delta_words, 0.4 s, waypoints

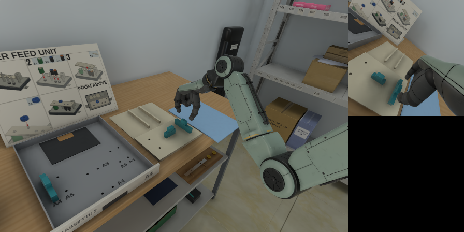R 95 418 672, 0 100 0, -71 0 70, 29, tips 19 23 149, 20 90 150, 8 52 90, -13 48 79. Camera 507, 6 55 84, 99 -12 0

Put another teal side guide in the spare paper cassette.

R right 1 down 25 tipaway 0 close 11t500508500i500492500m500500500r500501499
